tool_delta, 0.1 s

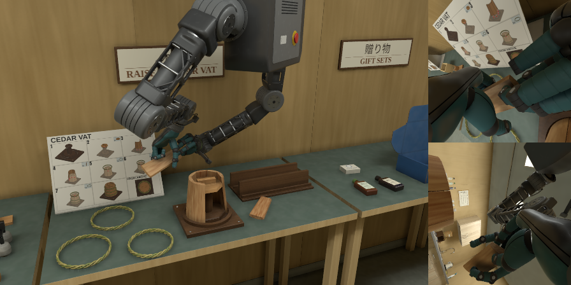R -144 472 1212, -68 18 -71, 33 -78 -53, 7, tips 15 36 124, 23 59 126, 6 59 125, -10 43 55. L -173 497 1159, 12 91 -39, 89 -27 -37, 40, tips 15 -20 125, 24 -74 125, 6 -75 125, -10 -40 66. Base. Camera 692, 0 33 94, 100 1 0

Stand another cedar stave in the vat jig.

R500500500500500500493t503521492i498486495m500490495r500500500 L501500481500500500502t500501500i500499500m500499500r500500500 B500500500
